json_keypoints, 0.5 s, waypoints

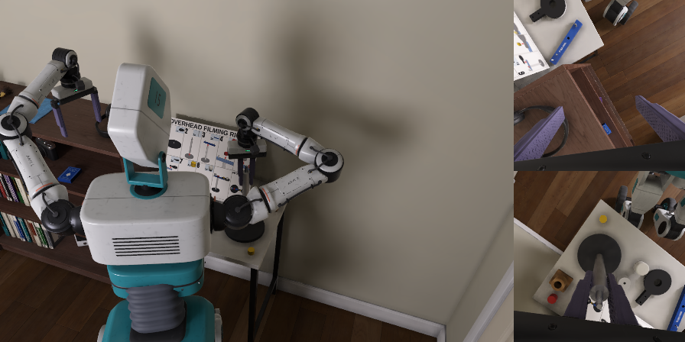R 340 -289 962, 0 0 -100, -8 100 0, 25. L 529 300 1088, 0 0 -100, -71 70 0, 128. Base. Camera -838 -190 1929, 78 -9 -61, -9 -100 4
{"right": {"points": [340.1, -288.9, 1081.9, 342.1, -311.5, 961.9, 338.5, -266.2, 961.9]}, "left": {"points": [529.1, 300.1, 1207.8, 476.8, 352.3, 1087.7, 582.2, 248.3, 1087.9]}, "base": [0.0, 0.0, 0.000]}

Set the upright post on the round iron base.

{"right": {"points": [340.2, -288.5, 1081.8, 332.1, -294.2, 961.8, 348.6, -282.9, 961.8]}, "left": {"points": [528.8, 299.9, 1208.1, 476.8, 352.3, 1088.0, 582.0, 248.1, 1088.3]}, "base": [-0.1, 0.0, 0.000]}
